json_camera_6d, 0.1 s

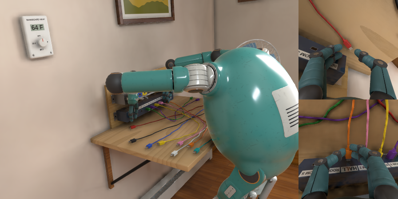R 124 2 1707, -7 97 23, -55 15 -82, 9, tips 0 -13 145, 12 11 146, -12 14 147. L -93 102 1445, -3 94 33, -18 31 -93, 29, tips 0 24 146, 12 -22 147, -12 -23 147. Base. Camera 553, -9 -96 -27
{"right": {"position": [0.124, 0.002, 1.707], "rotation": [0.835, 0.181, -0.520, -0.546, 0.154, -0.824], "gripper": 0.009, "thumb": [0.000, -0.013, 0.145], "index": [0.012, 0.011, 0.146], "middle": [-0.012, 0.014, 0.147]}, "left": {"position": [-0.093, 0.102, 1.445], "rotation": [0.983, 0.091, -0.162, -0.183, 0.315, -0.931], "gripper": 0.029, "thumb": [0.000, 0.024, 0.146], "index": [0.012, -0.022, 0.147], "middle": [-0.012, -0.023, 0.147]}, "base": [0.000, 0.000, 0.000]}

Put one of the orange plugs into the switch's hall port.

{"right": {"position": [0.117, 0.002, 1.713], "rotation": [0.835, 0.180, -0.521, -0.547, 0.154, -0.823], "gripper": 0.000, "thumb": [0.000, -0.003, 0.141], "index": [0.012, 0.003, 0.143], "middle": [-0.012, 0.005, 0.144]}, "left": {"position": [-0.096, 0.101, 1.447], "rotation": [0.984, 0.084, -0.155, -0.174, 0.314, -0.933], "gripper": 0.031, "thumb": [0.000, 0.025, 0.146], "index": [0.012, -0.023, 0.147], "middle": [-0.012, -0.026, 0.147]}, "base": [0.000, 0.000, 0.000]}
